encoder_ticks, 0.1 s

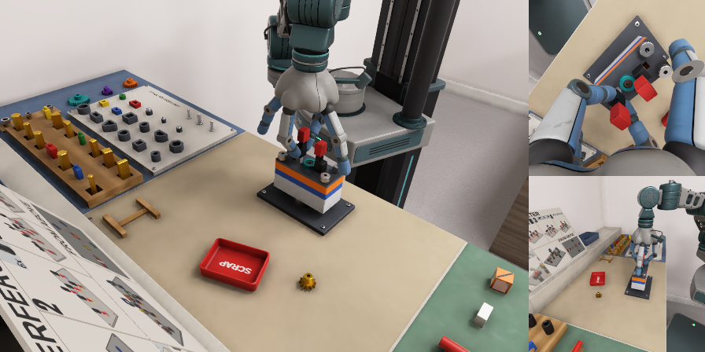R joints 52 -120 42 49 29 90 18, 374 299 125, 0 0 -100, 93 36 0, 10, tips 0 -14 156, 97 0 156, 0 15 157, -97 0 156. Torso joints 518. Base. Camera 740 841 537, -38 -71 -60, -89 45 3
2639,681,2521,2602,2383,3069,2249,10,0,-14,156,97,0,156,0,15,157,-97,0,156,518,0,0,2048

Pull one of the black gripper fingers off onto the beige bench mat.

2625,692,2510,2613,2383,3069,2252,0,0,13,138,97,0,156,0,-26,124,-97,0,156,518,0,0,2048
